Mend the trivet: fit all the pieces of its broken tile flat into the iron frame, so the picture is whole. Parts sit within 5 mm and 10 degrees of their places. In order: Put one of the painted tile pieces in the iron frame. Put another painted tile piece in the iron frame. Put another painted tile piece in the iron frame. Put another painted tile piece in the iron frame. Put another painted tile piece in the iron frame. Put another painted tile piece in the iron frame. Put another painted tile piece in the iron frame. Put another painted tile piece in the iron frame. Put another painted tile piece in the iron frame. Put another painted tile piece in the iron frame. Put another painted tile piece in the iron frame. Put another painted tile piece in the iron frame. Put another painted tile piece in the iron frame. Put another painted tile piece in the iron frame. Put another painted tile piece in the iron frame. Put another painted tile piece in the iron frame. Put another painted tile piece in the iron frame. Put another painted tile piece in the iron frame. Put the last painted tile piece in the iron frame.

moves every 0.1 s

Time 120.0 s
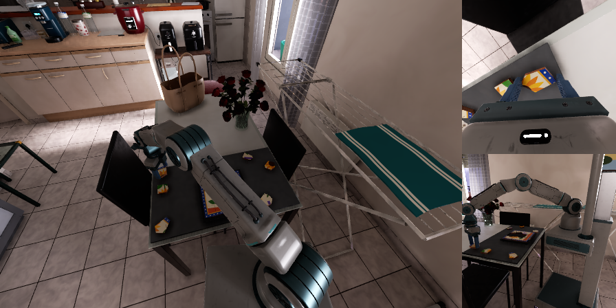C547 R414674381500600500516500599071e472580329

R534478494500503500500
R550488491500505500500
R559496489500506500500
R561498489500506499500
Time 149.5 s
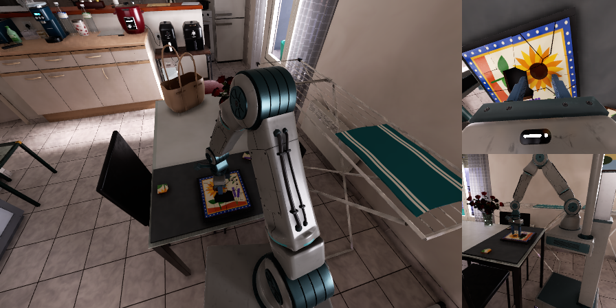C547 R486675358500600500494500600052e511541322

R493482500500499501500
R483481501500498500503
R465487501500497500500
R449495501500496500500
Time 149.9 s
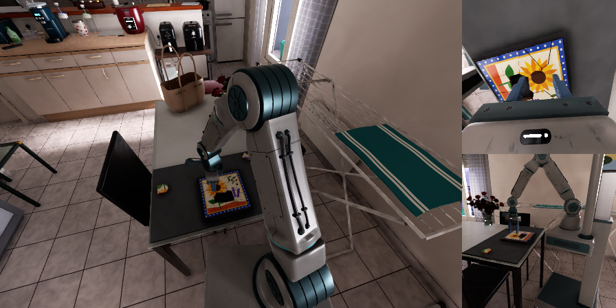C547 R477669358500600500491500600055e510539318

R440500500500496500500
R439500501500496500500
R439500501500496500500e467517502
R440500501500495500500e467519502
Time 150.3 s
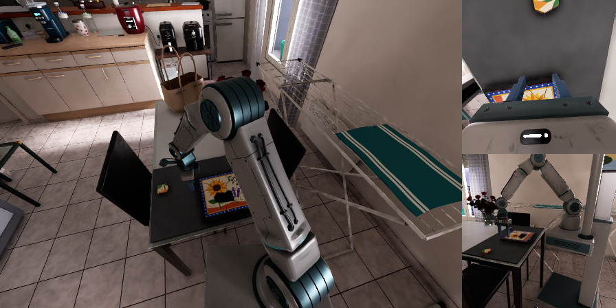C547 R452668359500600500485500599055e498545319

R440502500500495501500e467521503
R441505501500496501500
R445509501500496501500
R450512501500496500500
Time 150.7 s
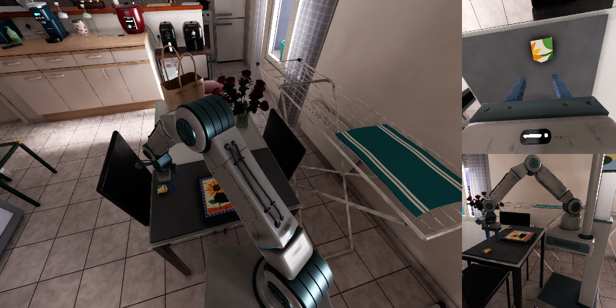C547 R431671359500600500479500598055e485555321

R461511500
R471510500500498501500
R483507500
R491505500
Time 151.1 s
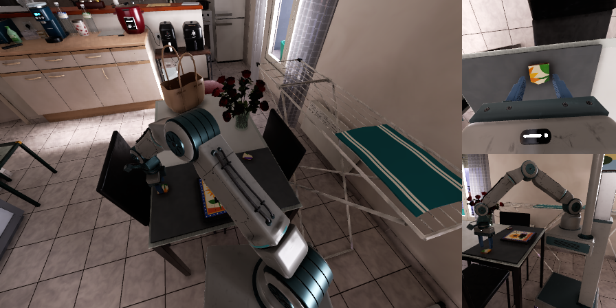C547 R418675359500600499476501597055e477563322

hold
R499501500
hold
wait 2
R500506501
